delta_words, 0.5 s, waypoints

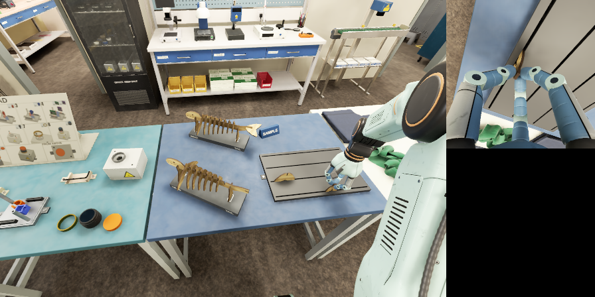R 431 618 403, 0 100 -4, -11 4 99, 6, tips 0 -16 146, 7 4 147, -7 4 147. Base. Camera 662, 0 73 69, 100 0 0

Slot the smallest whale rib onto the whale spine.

R up 10 near 3 close 6t500508497i491495494m509496494 B500500500
